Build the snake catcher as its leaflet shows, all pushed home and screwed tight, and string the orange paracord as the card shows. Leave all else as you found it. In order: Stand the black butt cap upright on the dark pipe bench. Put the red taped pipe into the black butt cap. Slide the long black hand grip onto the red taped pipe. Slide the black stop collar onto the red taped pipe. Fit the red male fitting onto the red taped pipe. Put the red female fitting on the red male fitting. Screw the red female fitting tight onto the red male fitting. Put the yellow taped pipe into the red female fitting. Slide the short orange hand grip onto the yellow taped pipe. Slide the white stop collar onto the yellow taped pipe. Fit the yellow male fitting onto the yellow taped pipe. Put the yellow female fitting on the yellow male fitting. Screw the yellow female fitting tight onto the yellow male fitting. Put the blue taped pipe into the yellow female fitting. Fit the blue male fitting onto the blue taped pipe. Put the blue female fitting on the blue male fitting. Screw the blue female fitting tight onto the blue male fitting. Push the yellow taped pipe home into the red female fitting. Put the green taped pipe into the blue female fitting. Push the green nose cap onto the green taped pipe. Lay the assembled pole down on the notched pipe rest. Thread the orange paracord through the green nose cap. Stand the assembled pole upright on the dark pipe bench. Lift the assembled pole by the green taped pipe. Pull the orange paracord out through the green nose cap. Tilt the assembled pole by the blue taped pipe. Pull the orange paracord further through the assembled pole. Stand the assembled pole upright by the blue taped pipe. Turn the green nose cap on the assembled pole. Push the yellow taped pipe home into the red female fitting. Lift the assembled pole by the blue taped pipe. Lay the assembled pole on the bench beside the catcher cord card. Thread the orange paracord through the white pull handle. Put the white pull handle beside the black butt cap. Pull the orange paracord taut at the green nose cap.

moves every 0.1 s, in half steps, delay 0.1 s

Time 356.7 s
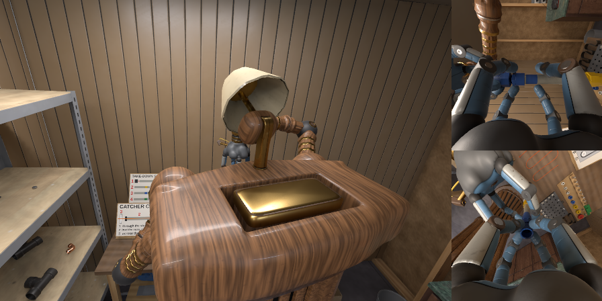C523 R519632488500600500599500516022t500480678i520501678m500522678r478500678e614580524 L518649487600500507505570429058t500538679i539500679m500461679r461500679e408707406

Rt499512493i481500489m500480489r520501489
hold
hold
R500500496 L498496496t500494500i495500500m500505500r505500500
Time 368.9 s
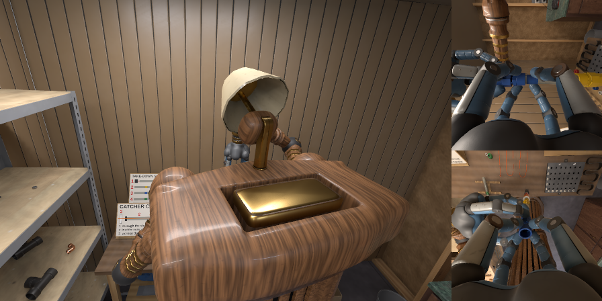C523 R520633487500600500576500435023t500477679i520500679m500519678r477500678e601607532 L517649487600500507505570429033t500524678i529501678m499471678r476498678e407708406

Re515480495 Lt498491496
Rr515500493 Lt498491496
Lt498491495
Lt498491495
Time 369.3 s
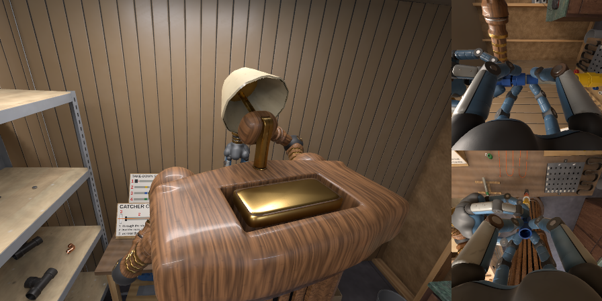C523 R520633487500600500576500435023t500477679i519500679m499519678r477500678e603604532 L517649487600500507505570429033t500524678i529501678m499471678r476498678e407708406

Lt498491495
R501500497500502500500 Lt498491496
R501500497500536500500 Lt498491496
R500498496500576500500e532452488 Lt498491496
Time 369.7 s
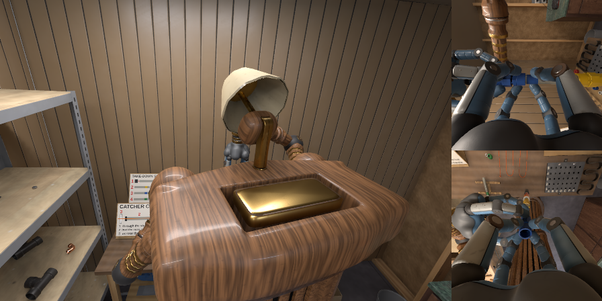C523 R520633488500600500573500431023t500477679i519500679m500519678r477500679e603604532 L517649487600499507505570429033t500524678i529501678m499471678r476498678e407708406

R502498495500596500500t500511495i482500491m500485492r517500492 Lt498491496
R502500495501602502500t500512494i480500489m500483491r519499491e536436477 Lt498491496
R500498496501604502500t500514493i478500487m500481489r521499489 Lt498491495
R498500496500604500500e531430471 Lt498491495
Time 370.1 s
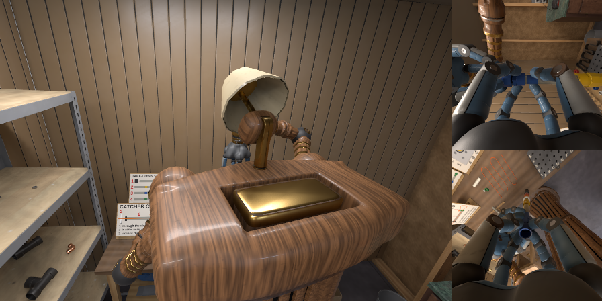C523 R520633487500600501508501400023t500477679i519500679m500519678r477500679e610591528 L517649487600500507505570429033t500524678i529501678m499471678r476498678e408707406

R497500497498606501500 Lt498491495
R497498497498606501500i478501487e528428464 Lt498491496
R498498496498606501500 Lt498491496
R499500498501606502500e521428458 Lt498491496
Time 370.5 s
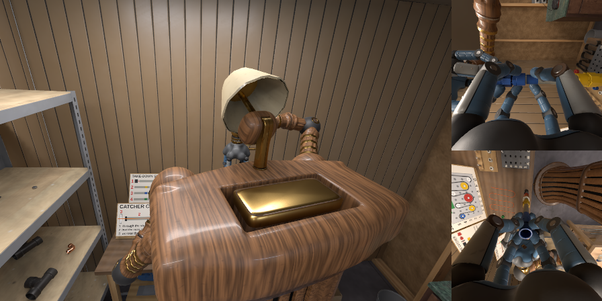C523 R519633487500600500432500426022t500478679i519500679m500519678r477500679e616574520 L517649487600499507505570429033t500524678i529501678m499471678r476498678e407708406

R499500498501600502500e517430455 Lt498491496
R499498498498590501500 Lt498491496
R497498499498582501500e507468477 Lt498491495
R498500501501580502500e503484488 Lt498491495
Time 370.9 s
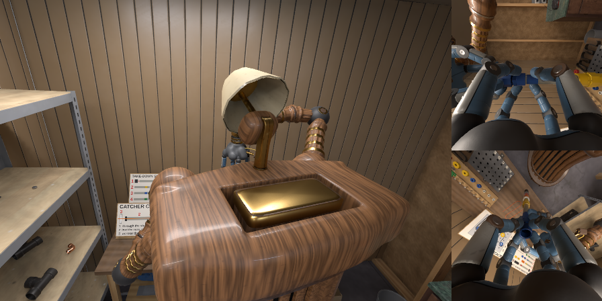C523 R519633487500600500400500492022t500478679i519500679m500519678r477500679e619558511 L517649487600499507505570429033t500524678i529501678m499471678r476498678e408708406

R501500502501582502500e502500499 Lt498491495
R500498500498582501500e500514511 Lt498491496
R500500500498580501500e499508507 Lt498491496
R502500499500580500500e500506504 Lt498491496
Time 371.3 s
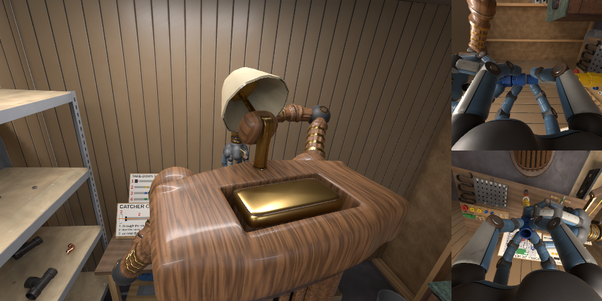C523 R518633488500600499414500552022t500478679i519500679m500519678r477500679e620557509 L517649488600499507505570429033t500524678i529501678m499471678r476498678e408708406

R501498497500582500500e501498497 Lt498491496
R501500497501582502500e501504502 Lt498491496
R502500499501582502500e500518511 Lt498491496
R503498501500582500500e500506504 Lt498491495
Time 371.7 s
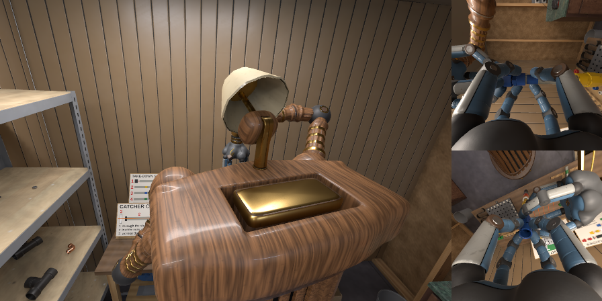C523 R518633488500600500462500592022t500478679i519500679m500519678r477500679e620556509 L517649487600500507505570429033t500524678i529501678m499471678r476498678e408707406

R503500501500582500500e498502501 Lt498491495
R502500499500580500500e502500499 Lt498491495
R503498497500580500500e502500499 Lt498491496
R503500497500582500500m500482490r521499488e501502502 Lt498491496
